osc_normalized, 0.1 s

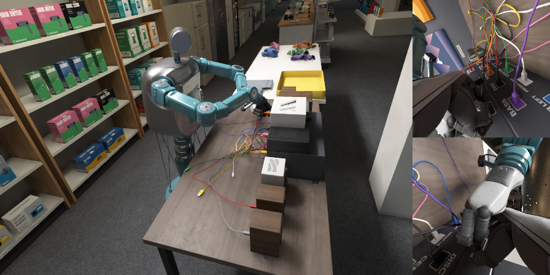R 610 -4 175, 63 -2 -78, -5 100 -6, 17, tips 18 25 108, 17 69 109, 7 44 66. L 591 -5 177, 94 -6 -34, 7 100 0, 10, tips 18 -29 106, 18 -64 107, 6 -43 74. Base. Camera 742 -1279 830, -34 78 -52, 94 33 -12

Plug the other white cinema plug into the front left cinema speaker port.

[-0.047, 0.001, 0.058, 0.000, 0.000, 0.000, 0.61, 0.000, 0.000, 0.000, -0.002, 0.006, -0.006, 0.000, 0.004, 0.012, -0.044, 0.002, 0.061, 0.000, 0.000, 0.000, 0.76, 0.000, 0.000, 0.000, 0.000, 0.000, 0.000, 0.000, 0.000, 0.000, 0.000, 0.000, 0.000]
